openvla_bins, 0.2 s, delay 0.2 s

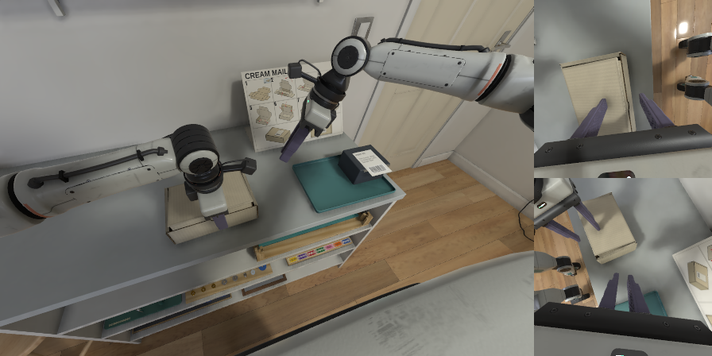R 52 -67 540, -40 61 69, 19 -68 71, 20. L -129 88 528, -7 51 86, 34 82 -46, 75. Base. Head -18 48. Camera 543, 0 -67 -74

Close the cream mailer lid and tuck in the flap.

128 128 128 128 128 128 40 126 125 126 120 131 126 149 128 128 128 128 128
